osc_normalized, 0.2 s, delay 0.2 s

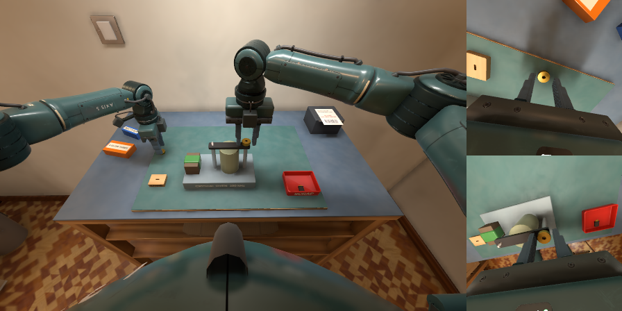R 484 -48 164, 0 1 -100, -2 -100 -1, 33. L 588 257 45, 0 0 -100, 99 10 0, 35. Base. Head -1 46. Camera 109 -2 495, 69 -2 -72, -2 -100 0

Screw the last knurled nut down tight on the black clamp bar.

[0.000, -0.001, 0.004, 0.000, -0.004, 0.653, 1.00, 0.000, 0.000, 0.000, 0.000, 0.000, 0.000, 0.37, 0.000, 0.000, 0.000, 0.000, 0.000]
